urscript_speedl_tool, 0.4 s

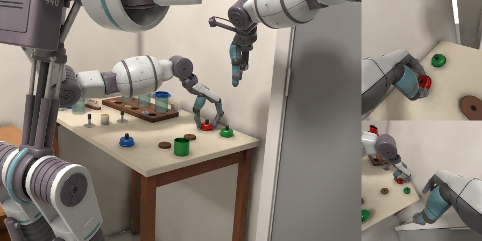R 201 316 1499, -1 100 0, 25 1 97, 50, tips 21 10 153, 21 106 155, 9 54 93. L 127 553 1735, 0 100 0, -95 0 -32, 41, tips 22 -26 153, 34 -87 154, 9 -87 155. Base. Camera 581, 1 30 95, 100 -4 0

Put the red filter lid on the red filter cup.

speedl(in_tool([0.000, 0.000, 0.000, 0.00, 0.00, 0.00]), a=5) # right
rq_move(147) # right
set_thumb([0.000, 0.000, 0.000]) # right
set_index([0.000, 0.000, 0.000]) # right
set_middle([0.000, 0.000, 0.000]) # right
speedl(in_tool([0.000, 0.000, -0.009, 0.00, 0.00, 0.00]), a=5) # left
rq_move(200) # left
set_thumb([0.001, -0.002, 0.001]) # left
set_index([-0.002, 0.007, 0.000]) # left
set_middle([0.000, 0.004, 0.000]) # left
set_base([0.000, 0.000, 0.000])
